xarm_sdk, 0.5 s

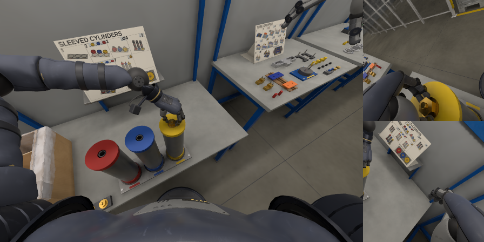R 502 -359 1368, -1 0 -100, 71 70 -1, 96, tips 15 -32 111, 21 124 112, 4 125 112, -12 126 109, -30 121 88. L 424 40 1069, 0 0 -100, 12 99 0, 28, tips 13 -23 125, 24 -67 126, 7 -67 126, -10 -40 66, -22 -39 60. Base. Head 0 55. Camera 122 1 1504, 57 0 -82, 0 -100 0
right.set_servo_cartesian([501.5, -359.2, 1368.2, -179.7, -0.2, 134.8])
right.set_gripper_position(850)
right.move_thumb(15.4, -32.1, 110.9)
right.move_index(21.3, 124.5, 111.8)
right.move_middle(3.5, 124.8, 112.2)
right.move_ring(-12.0, 126.3, 109.1)
right.move_little(-29.5, 121.4, 87.8)
left.set_servo_cartesian([424.1, 39.7, 1068.7, 179.7, -0.1, 173.2])
left.set_gripper_position(252)
left.move_thumb(12.6, -23.1, 124.7)
left.move_index(24.2, -66.6, 125.9)
left.move_middle(6.7, -66.5, 125.7)
left.move_ring(-9.9, -40.4, 66.2)
left.move_little(-21.6, -38.7, 59.8)
base.move(0.0, 0.0, 0.0)
head.move(-0.1, 55.0)

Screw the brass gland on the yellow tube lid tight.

right.set_servo_cartesian([501.5, -359.9, 1368.0, -179.7, -0.2, 134.7])
right.move_thumb(15.3, -32.2, 110.9)
right.move_middle(3.6, 124.9, 112.2)
right.move_ring(-12.0, 126.3, 109.2)
right.move_little(-29.5, 121.6, 87.8)
left.set_servo_cartesian([422.9, 38.6, 1068.5, 180.1, 0.0, 179.0])
left.set_gripper_position(101)
left.move_thumb(17.6, -50.3, 115.5)
left.move_index(22.1, -55.2, 121.9)
left.move_middle(5.6, -56.6, 120.5)
left.move_ring(-9.9, -40.5, 61.2)
left.move_little(-20.2, -39.2, 55.9)
